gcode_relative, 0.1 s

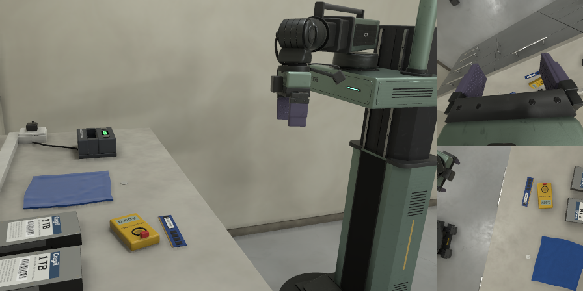R 478 329 221, 2 8 -100, 27 96 9, 94. Camera 954 1099 422, -35 -89 -29, -93 35 4

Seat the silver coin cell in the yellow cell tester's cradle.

G91 G1 X16.6 Y-9.7 Z1.4 A2.1 B-0.1 C-6.8 S94.0
